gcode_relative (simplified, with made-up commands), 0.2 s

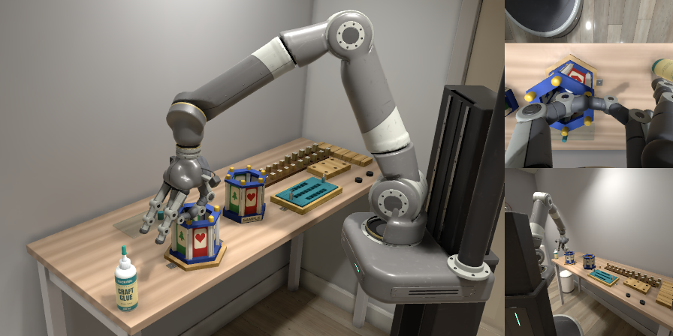R 556 -83 139, 1 0 -100, 76 65 0, 0, tips 0 -11 155, 30 108 169, 0 6 157, -30 110 168. Base. Camera 524 1062 788, -10 -91 -40, -100 9 4

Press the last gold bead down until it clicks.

G91 G1 X-0.2 Y0.3 Z-4.7
M100 (thumb) 0.0 0.0 1.1
M100 (index) 0.0 -3.9 2.5
M100 (middle) 0.0 0.9 0.6
M100 (ring) 0.0 -6.5 3.4
